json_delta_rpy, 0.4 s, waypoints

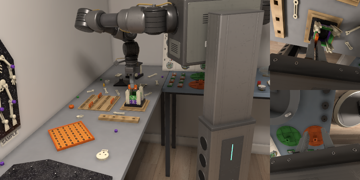R 463 -340 189, 0 1 -100, -95 30 0, 34. L 341 303 140, 0 0 -100, 87 -50 0, 5. Base. Camera -998 624 655, 90 -22 -37, -26 -96 -5

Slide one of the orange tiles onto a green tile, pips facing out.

{"right": {"position": {"x": 0.1, "y": 0.4, "z": 0.0}}, "left": {"position": {"x": -0.2, "y": 0.2, "z": -27.4}, "rotation": {"roll": -0.1, "pitch": 0.2, "yaw": 0.3}, "grip": 0.00}, "base": {"forward": 0.2, "left": 0.0, "turn_left": 0.0}}
